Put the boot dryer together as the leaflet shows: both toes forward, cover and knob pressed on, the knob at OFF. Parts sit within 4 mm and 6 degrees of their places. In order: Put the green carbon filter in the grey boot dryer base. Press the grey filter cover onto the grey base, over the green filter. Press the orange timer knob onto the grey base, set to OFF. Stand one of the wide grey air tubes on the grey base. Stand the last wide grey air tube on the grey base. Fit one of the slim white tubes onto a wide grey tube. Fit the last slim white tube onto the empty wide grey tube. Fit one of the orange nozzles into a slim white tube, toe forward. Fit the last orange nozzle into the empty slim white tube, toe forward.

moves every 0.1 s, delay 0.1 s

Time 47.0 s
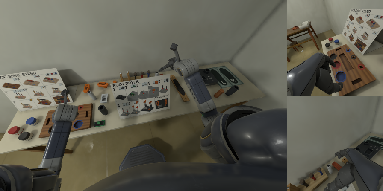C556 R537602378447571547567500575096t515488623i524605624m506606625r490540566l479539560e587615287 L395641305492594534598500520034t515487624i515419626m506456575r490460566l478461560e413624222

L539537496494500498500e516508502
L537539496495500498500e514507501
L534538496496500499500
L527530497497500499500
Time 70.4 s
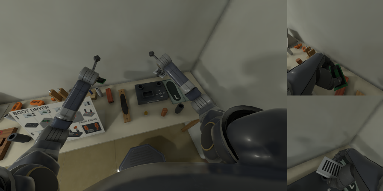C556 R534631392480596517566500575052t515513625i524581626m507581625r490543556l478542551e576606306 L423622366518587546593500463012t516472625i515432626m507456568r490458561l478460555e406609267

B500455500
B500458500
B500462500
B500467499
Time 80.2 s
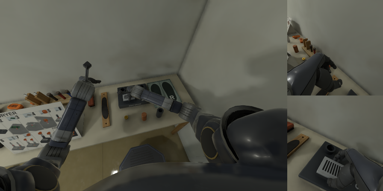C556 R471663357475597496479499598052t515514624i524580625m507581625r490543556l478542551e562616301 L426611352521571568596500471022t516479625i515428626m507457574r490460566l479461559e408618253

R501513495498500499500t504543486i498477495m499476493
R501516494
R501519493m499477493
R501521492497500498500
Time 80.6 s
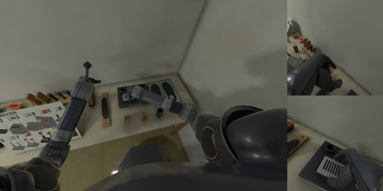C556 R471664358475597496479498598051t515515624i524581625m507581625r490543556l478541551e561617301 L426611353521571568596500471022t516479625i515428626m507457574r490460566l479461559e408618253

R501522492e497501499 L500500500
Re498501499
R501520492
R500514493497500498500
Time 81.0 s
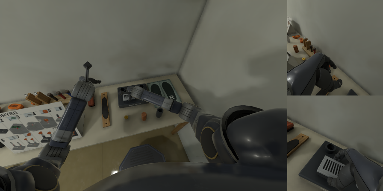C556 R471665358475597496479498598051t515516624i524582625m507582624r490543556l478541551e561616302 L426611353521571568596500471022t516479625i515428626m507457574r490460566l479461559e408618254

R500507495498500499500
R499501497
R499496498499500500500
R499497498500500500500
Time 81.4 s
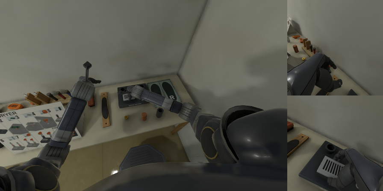C556 R471664357475597496479499598051t514515624i523581625m506581624r490543556l478541551e562616301 L426611352521571567596500471022t516479625i515428626m507457574r490460566l479461559e408618252

R499498497
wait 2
Rt504533492i499482498m499482496
R500497498t501512499i500494500m500494500
Rt500499500i500501500m500501500
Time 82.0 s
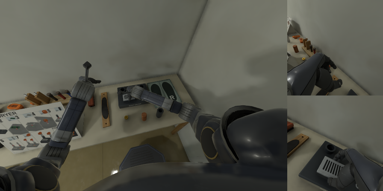C556 R471664357475597496479499598051t514515624i523581625m506582625r490543556l478541551e562616301 L426611352521571568596500471022t516479625i515428626m507457574r490460566l479461559e408618252

R500497499t500498500i500502500m500502500
R500497499t500497500i500503500m500503500
R501497499t500497500i500504500m500504500
R501498499t501487499i500511500m500511500r500498503l500500503
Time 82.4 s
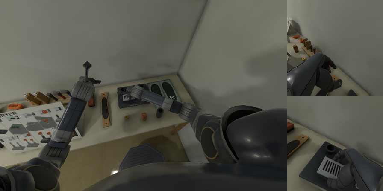C556 R471663357475597496479499598058t514511624i523584625m506585625r490543556l478541551e562616301 L426611352521571568596500471022t516479625i515428626m507457574r490460566l479461559e408618253

R501497500t501490500i500508500m500508500r500499503l500499503
R502491500t501494500i500503500m500504500r500498506l501498506
R505483501i500498500m500498500l500499504e505494506
R512473504t500502500l500500503e510491507
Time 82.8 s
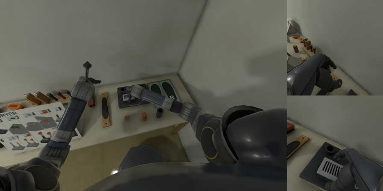C556 R471660357475597496479499598076t515501624i523592625m506593625r490541561l478540555e563615302 L426611352521571568596500471022t516479625i515428626m507457574r490460566l479461559e409618252

R519466508500500501500r500500502l500500502e514491506
R526463511499500502500r500500502e518490505
R530463513498500502500r500500502e520489505
R530464514499499502500r500500502l501500501e520488505
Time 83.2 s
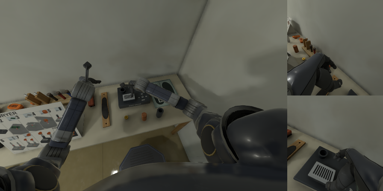C556 R480645361473596495480499598072t515503624i523591625m506591625r490541564l478540558e571611304 L426611352521571568596500471022t516479625i515428626m507457574r490460566l479461559e409618252

R529467514499499502500e519488505
R524473511499500502500e514489504
R517481508l500499501
R508490504r500499501
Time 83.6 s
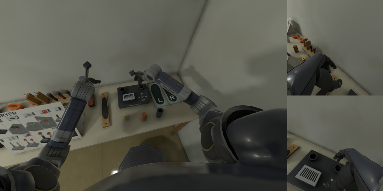C556 R491632367470595494479500598072t515503624i523591625m506591625r490541565l479540559e577607305 L426611352521571568596500471022t516479625i515428626m507457574r490460566l479461559e408618252

R502497500
hold
hold
hold
hold
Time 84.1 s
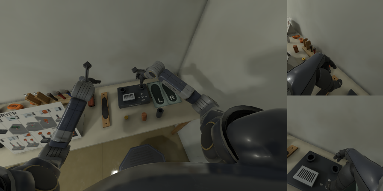C556 R492631368471595493479500598072t515503624i523591625m506591625r490540566l478539560e578606306 L426611352521571568596500471022t516479625i515428626m507457574r490460566l479461559e408618252

R500500499
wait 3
B500502500
B500506500
B501510500
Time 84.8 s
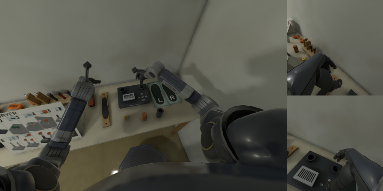C556 R492631368470595493479500598072t515503624i523591625m506591625r490540566l478539560e577606305 L426611352521571568596500471022t516479625i515428626m507457574r490460566l479461559e408618252

B501514500
B501519500
B501523500
B501526500
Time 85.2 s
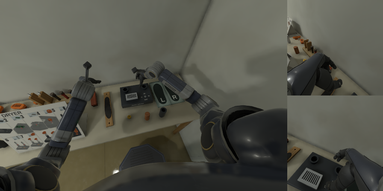C556 R492631368470595493479500598072t515503624i523591625m506591625r490540566l478539560e577606305 L426611352521571568596500471022t516479625i515428626m507457574r490460566l479461559e408618252

B502530500
B502534500
B502537500
B502541500
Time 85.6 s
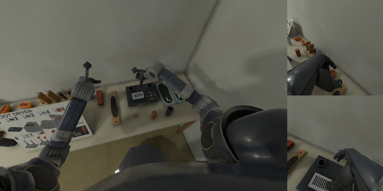C556 R492631368470595493479500598072t515503624i523591625m506591625r490540566l478539560e577606305 L426611352521571568596500471022t516479625i515428626m507457574r490460566l479461559e408618252

B503545500
B503548500
B503550500
B503553500
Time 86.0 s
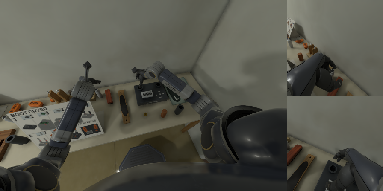C556 R492631368470595493479500598072t515503624i523591625m506591625r490540566l478539560e577606305 L426611352521571568596500471022t516479625i515428626m507457574r490460566l479461559e408618252

B503556500
B503559500
B503561500
B503564500
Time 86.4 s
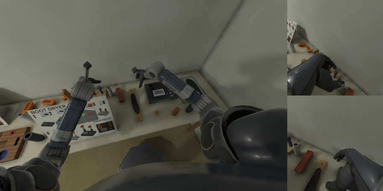C556 R492631368470595493479500598072t515503624i523591625m506591625r490540566l478539560e577606306 L426611352521571568596500471022t516479625i515428626m507457574r490460566l479461559e408618252

B503566500
B504567500
B504568500
R500500499 B504570500
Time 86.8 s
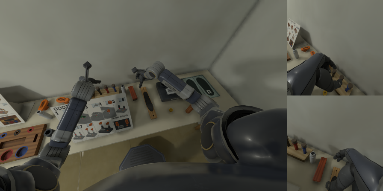C556 R492631368470595493479500598072t515503624i523591625m506591625r490540566l478539560e577606306 L426611352521571568596500471022t516479625i515428626m507457574r490460566l479461559e408618252

B504571500
B504572500
B504573500
B504573500
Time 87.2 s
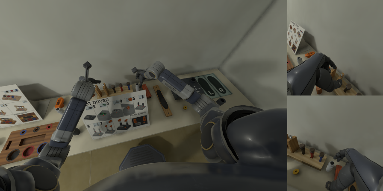C556 R492631368470595493479500598072t515503624i523591625m506591625r490540566l478539560e577606305 L426611352521571568596500471022t516479625i515428626m507457574r490460566l479461559e408618252

B504573500
B504573500
B504573500
B504572500
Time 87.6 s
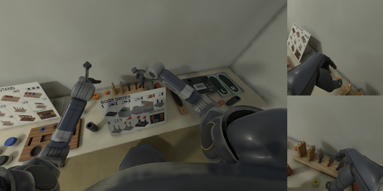C556 R492631368471595493479500598072t515503624i523591625m506591625r490540566l478539560e577606305 L426611352521571568596500471022t516479625i515428626m507457574r490460566l479461559e408618252

B504571500
B504570500
B504569500
B503568500
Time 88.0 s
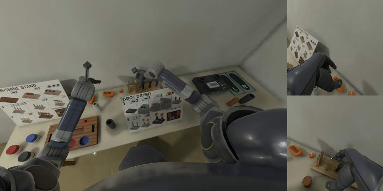C556 R492631368471595493479500598072t515503624i523591625m506591625r490540566l478539560e578606306 L426611352521571568596500471022t516479625i515428626m507457574r490460566l479461559e409618252

B503566500
B503564500
B504562500
B504560500
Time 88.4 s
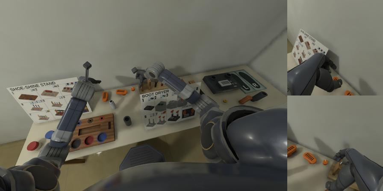C556 R492631368471595494479500598072t515503624i523591625m506591625r490540566l478539560e578606306 L426611352521571568596500471022t516479625i515428626m507457574r490460566l479461559e409618253

B503557500
B503554500
B503551500
B503549500
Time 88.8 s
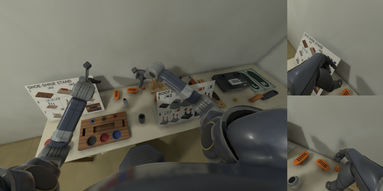C556 R492631368471595494479500598072t515503624i523591625m506591625r490540566l478539560e578606306 L426611352521571568596500471022t516479625i515428626m507457574r490460566l479461559e409618253

B502546500
B502542500
B502538500
B502535500
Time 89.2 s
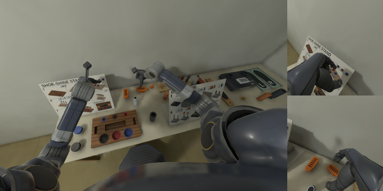C556 R493631368471595494479500598072t515503624i523591625m506591625r490540566l478539560e578606306 L426611352521571568596499471022t516479625i515428626m507457574r490460566l479461559e409618253

B502531500
B501527500
B501524500
B501520500
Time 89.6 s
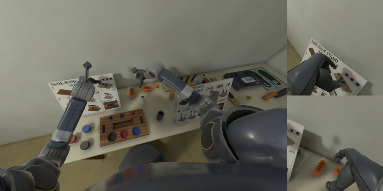C556 R492631368471595493479500598072t515503624i523591625m506591625r490540566l478539560e578606305 L426611352521571568596500471022t516479625i515428626m507457574r490460566l479461559e409618252

B501516500
B501511500
B501507500
hold
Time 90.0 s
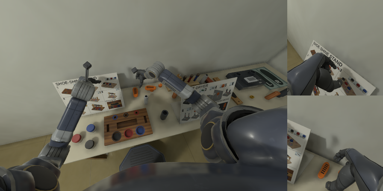C556 R493631368471595494479500598072t515503624i523591625m506591625r490540566l478539560e578606306 L426611352521571568596499471022t516479625i515428626m507457574r490460566l479461559e409618253

hold
hold
hold
hold
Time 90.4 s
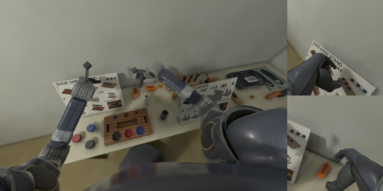C556 R492631368470595493479500598072t515503624i523591625m506591625r490540566l478539560e577606305 L426611352521571568596500471022t516479625i515428626m507457574r490460566l479461559e408618252

hold
R513499497500502499500t500506500i500495500m500495500
R528499495500505498500
R540500494501508497500m500495500
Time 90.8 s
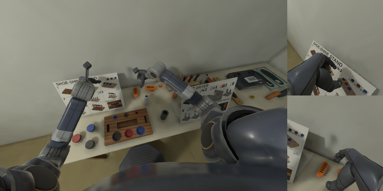C556 R498631367472596495483500598065t515507624i523587625m506587625r490540566l478539560e581608302 L426611352521571568596500471022t516479625i515428626m507457574r490460566l479461559e409618252

R547501495501511496500t500501500i500499500m500499500e519506479
R549506500500514494500t501511500i500495500m500495499r500501499l501501499e517504481
R547512508500516493500t500502500i500497500m500498500r500501500l501500500e511503486
R540519518499516493500t500511500i500495500m500494500r500500499l500500499e503502495
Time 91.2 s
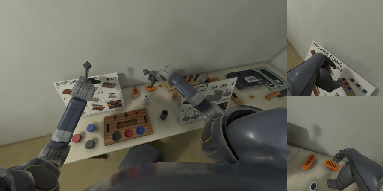C556 R519634368479598501503500600053t515514624i523583625m506583625r490540566l479539559e587611294 L426611352521571568596500471022t516479625i515428626m507457574r490460566l479461559e408618253

R532524526499517493500t500496500i500501500m500501501r500500501l500500501e496499505
R524527532499517493500t500496500i500501500m500501500e490496514
R519529535499517493500e485494521
R517530536499516493500e481492524
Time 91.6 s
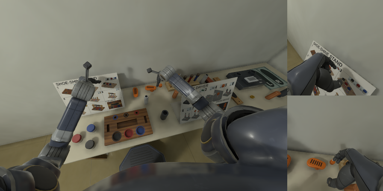C556 R532646382490599502529501596057t515511624i523583625m506583625r490540566l479539560e583609299 L426611352521571568596500471022t516479625i515428626m507457574r490460566l479461559e408618252

R517529537499516494500e478490526
R517529537498514495500l500500499e476488526
R516528535499512496500e474487526
R513522528499509497500
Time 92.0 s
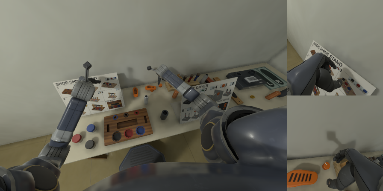C556 R540660398498600500549501587058t515510624i523583625m506583625r490540567l478539560e574604309 L426611352521571568596500471022t516479625i515428626m507457574r490460566l479461559e408618252

R509515520500505498500
R504507510501502499500
R501501502
R500499499
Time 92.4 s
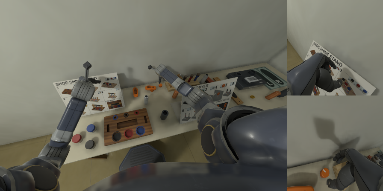C556 R542664404500600500553500585058t515510624i523583625m506583625r490540567l478539559e569602313 L426611352521571568596500471022t516479625i515428626m507457574r490460566l479461559e408618252

R500499499500500500500
hold
R500501499t500504500i500496500m500496500
R500510498t500506500i500498500m500498500r500500499
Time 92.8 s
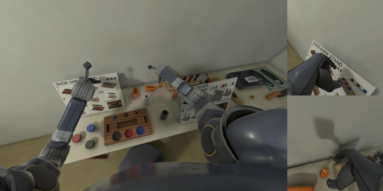C556 R542664404500600500553500585057t515511624i523583625m506583625r490540567l478539559e569602313 L426611352521571568596500471022t516479625i515428626m507457574r490460566l479461559e408618252

R500521498500499500500t501518498i500492499m500492499r500500497l501500498
R501529498500498500500t500504500i500498500m500498500r500500499l501500500
R501531498t501515497i500490499m500490498r500500498l500500499
R500526498t499492501i500502501m500501501r500500501l500500501
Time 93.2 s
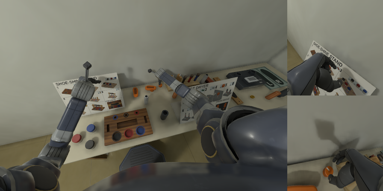C556 R543676404500600499551501586039t516522624i523577625m506577625r490540565l479539559e565604312 L426611352521571568596500471022t516479625i515428626m507457574r490460566l479461559e408618252

R500517499501499500500r500500501l500500501
R501508499i500505500m500505501
hold
hold
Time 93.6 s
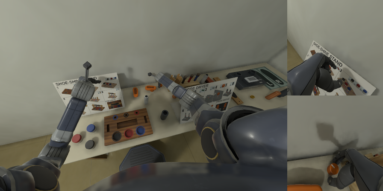C556 R543681404500600500550500586049t515515625i523579625m506579625r490540566l479539559e562605312 L426611352521571568596500471022t516479625i515428626m507457574r490460566l479461559e408618252

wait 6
Rt500506500i500495500m500495500
hold
Rt500506500m500495500
Rt500505500i500496500m500495500
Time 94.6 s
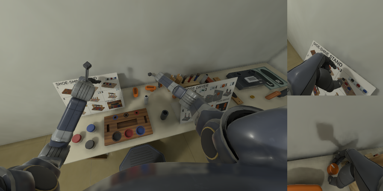C556 R543681404500600500551500586039t515520625i523574625m506574625r490540566l479539559e562605312 L426611352521571568596500471022t516479625i515428626m507457574r490460566l479461559e408618252

Rt500505500i500496500m500495500
Ri500496500m500495500
Rt500505500i500496500m500495500
Rt500500499i500496500m501500500
Rt500502499i500501500m500499499
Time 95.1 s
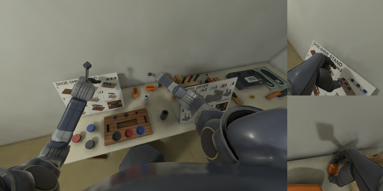C556 R543681404500600500551500586031t515523625i524570625m506569626r490540566l479539559e562605312 L426611352521571568596500471022t516479625i515428626m507457574r490460566l479461559e408618252

Rt501516496i499495499m500493498r500500499l500500499
Rt503531490i499488497m499486495r500500497l500500497
Rt505539484i498481494m499480492l501500497
R499493497i498481494r500500497
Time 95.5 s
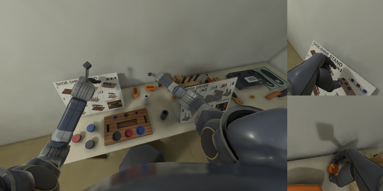C556 R543681404500600500551500586028t515526624i524570625m506569625r490540564l478539558e562605312 L426611352521571568596500471022t516479625i515428626m507457574r490460566l479461559e408618252

R497484495t504536485i497480494r500500497l501501498
R492474489500497500500l501501498e516500496
R485467481500492500500r500500497l500500498
R480464474499487500500r500500497l500500498
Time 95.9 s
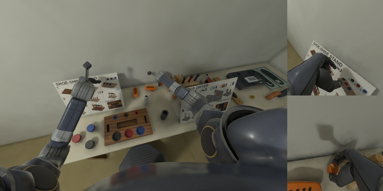C556 R540673400500600501547500588027t515527624i524569625m506568625r490540561l479540555e570606309 L426611352521571568596500471022t516479625i515428626m507457574r490460566l479461559e408618252

R477464472499483500500
R477467473500482500500t504537484r500501497l500501498e518502489
R478470474500481500500e516499492
R479472477499481500500e513498495
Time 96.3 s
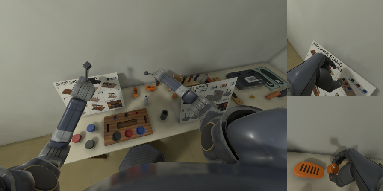C556 R530658389500600501524499597027t515527624i524569625m506568625r490541558l479540553e578608304 L426611352521571568596500471022t516479625i515428626m507457574r490460566l479461559e408618252

R480473479499481500500r500501499l500501499e510496498
R479473483500481500500e508493502
R479472486500482500500e506490506
R477472489499482500500r499501499e503488510
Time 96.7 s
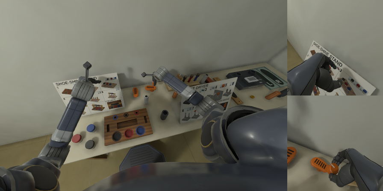C556 R521646381500600501495500600027t515527624i524569625m506568625r490542557l478541551e582605304 L426611352521571568596500471022t516479625i515428626m507457574r490460566l479461559e408618252

R476472493499482500500e500485513
R474472497500481501500e497483516
R474471500500481501500
R473470503500482500500
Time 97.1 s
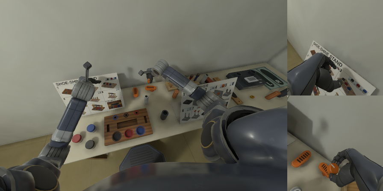C556 R510634378500600500467500595027t515527624i524569625m506568625r490542556l478541551e582598310 L426611352521571568596500471022t516479625i515428626m507457574r490460566l479461559e408618252

R471469505500482500500
R469467505500482500500
R467465506500483501500
R470468505500486501500
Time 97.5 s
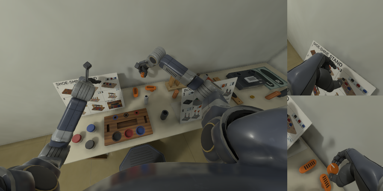C556 R497620381501600500443501582027t515527624i524569625m506568625r490542556l478541551e574588320 L426611352521571568596500471022t516479625i515428626m507457574r490460566l479461559e408618252

R476475504500491500500e481480515
R485484502500495500500e489486509
R495492500
R500498499
